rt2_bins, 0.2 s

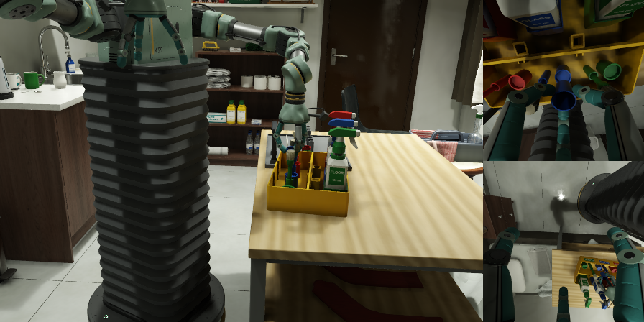R 339 -345 438, 0 0 -100, 0 100 0, 142, tips 0 -82 147, 71 41 147, -71 41 147. L 521 87 139, -1 0 -100, 68 -74 0, 32, tips 0 24 146, 21 -11 146, -21 -12 146. Base. Camera 1038 -1097 525, -48 82 -31, 86 51 1

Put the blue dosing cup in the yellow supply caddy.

0 128 128 128 128 128 128 0 128 128 128 128 128 128 128 128 128 129 128 115 128 128 128 225 128 128 128 128 128 128 128 128 128 128 128 128
